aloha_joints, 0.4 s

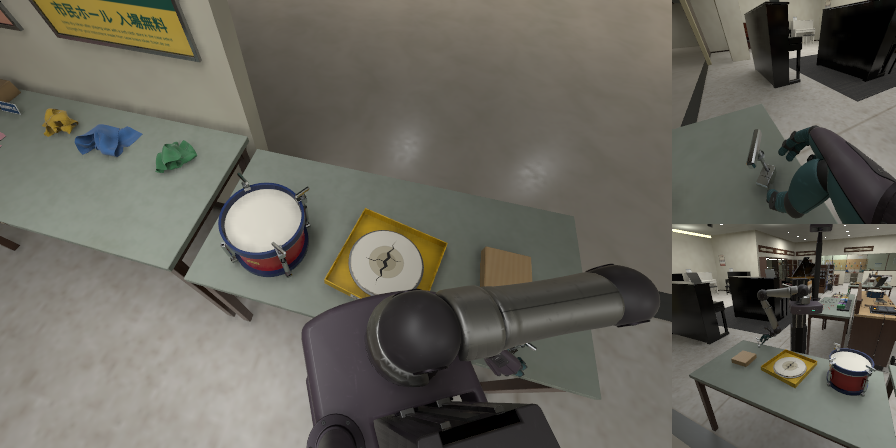R joints 93 95 3 105 26 -69 61, 1 -401 56, 20 -59 -79, -95 -30 -2, 49, tips 15 15 124, 24 79 125, 6 79 125, -10 40 67, -21 40 59. Torso joints 875. Base. Head -13 60. Camera 5 135 1024, 49 -12 -86, -23 -97 0
[1.624, 1.652, 0.050, 1.827, 0.451, -1.201, 1.063, 0.51, 0.015, 0.015, 0.124, 0.024, 0.079, 0.125, 0.006, 0.079, 0.125, -0.010, 0.040, 0.067, -0.021, 0.040, 0.059, 0.875, 0.000, 0.000, 0.000, -0.231, 1.040]

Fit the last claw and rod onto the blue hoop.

[1.604, 1.722, 0.062, 1.675, 0.485, -1.131, 1.015, 0.42, 0.015, 0.020, 0.124, 0.024, 0.074, 0.125, 0.006, 0.074, 0.125, -0.010, 0.040, 0.067, -0.021, 0.040, 0.058, 0.875, 0.000, 0.000, 0.000, -0.232, 1.040]
